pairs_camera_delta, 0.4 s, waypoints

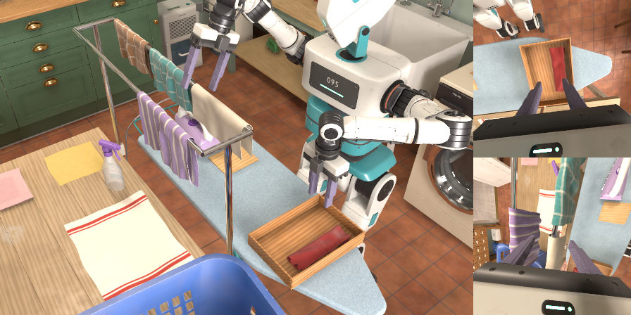R -105 -206 1382, -34 85 41, 74 -3 67, 89. L 242 112 1415, 1 75 66, 58 54 -61, 53. Base. Camera 2102, -1 -76 -66

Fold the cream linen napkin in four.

R: position x=-24 y=+76 z=+44 rotation rx=+3.8 ry=+3.7 rz=-4.1 grip=+5 | L: position x=+0 y=+0 z=+0 | base forward=+0 left=+0 turn_left=+0.0
